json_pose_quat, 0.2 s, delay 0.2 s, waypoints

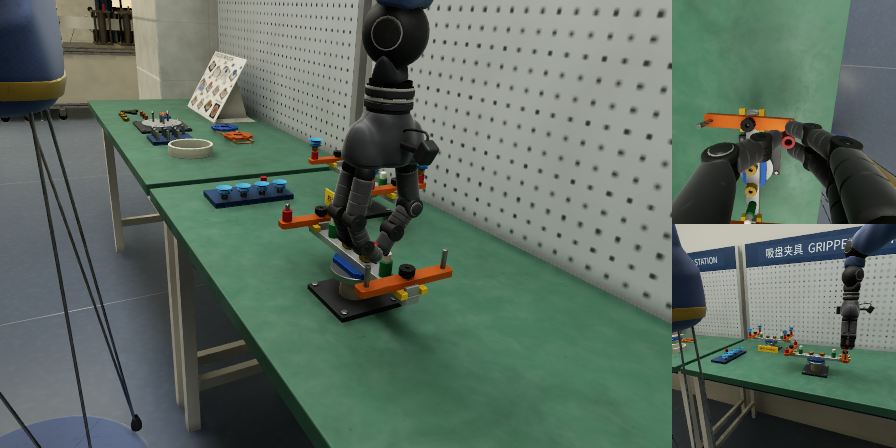R 507 -544 173, 1 -1 -100, -100 -3 -1, 3, tips 0 -13 176, 15 11 178, -15 15 178. Base. Camera 152 -1046 446, 46 80 -38, 88 -48 6
{"arm": {"position": [0.507, -0.544, 0.173], "rotation": [0.001, -0.717, 0.697, -0.005], "gripper": 0.003, "thumb": [0.000, -0.013, 0.176], "index": [0.015, 0.011, 0.178], "middle": [-0.015, 0.015, 0.178]}, "base": [0.000, 0.000, 0.000]}

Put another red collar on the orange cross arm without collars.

{"arm": {"position": [0.507, -0.543, 0.159], "gripper": 0.000, "thumb": [0.000, -0.006, 0.174], "index": [0.015, 0.006, 0.176], "middle": [-0.015, 0.008, 0.175]}, "base": [0.000, 0.000, -0.001]}
